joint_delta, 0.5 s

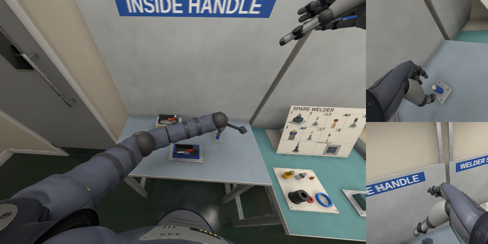R joints 93 58 -40 128 -117 90 -76, 488 -191 588, 56 59 -59, 82 -51 26, 96, tips 15 -12 123, 21 106 124, 4 106 125, -13 107 122, -28 104 102. L joints 55 -3 -71 72 20 -67 50, 583 -148 90, 7 -3 -100, -93 37 -7, 29, tips 15 -16 125, 15 -77 125, 6 -43 74, -10 -40 66, -21 -39 60. Torso joints 791. Base. Head 7 49. Camera 128 10 649, 66 8 -75, 13 -99 0

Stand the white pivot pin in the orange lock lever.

R500500501500501500500500 L521507430473524549551489t500493500i500509500r500500500l500500500 B500500500
